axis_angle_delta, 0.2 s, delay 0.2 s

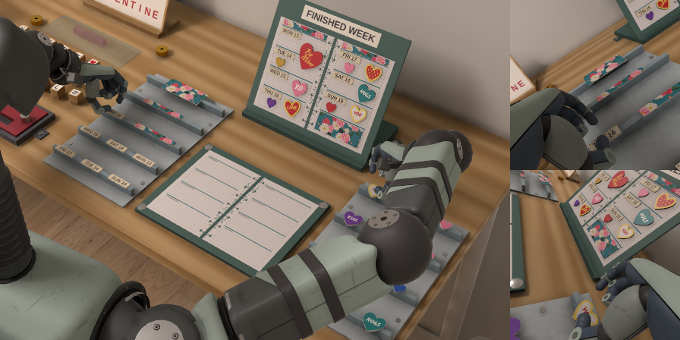R 608 -272 31, -20 32 -93, 83 55 1, 22, tips 14 16 90, 14 63 91, 5 37 63, -8 34 56. L 565 240 30, -5 -36 -93, -99 14 0, 8, tips 14 -24 90, 15 -55 91, 5 -36 63, -8 -33 56. Base. Camera -338 -545 1011, 63 34 -70, 47 -88 0

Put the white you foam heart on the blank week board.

right position: -0.1 0.0 -1.0; rotation: 0.00 0.12 -0.99 0.5; gripper: 2.2; thumb: 0.0 0.0 0.0; index: 0.0 0.0 0.0; middle: 0.0 0.0 0.0; ring: 0.0 0.0 0.0
left position: 0.0 0.0 0.0; gripper: 0.9; thumb: 0.0 0.0 0.0; index: 0.0 0.0 0.0; middle: 0.0 0.0 0.0; ring: 0.0 0.0 0.0
base: 0.0 0.0 0.0
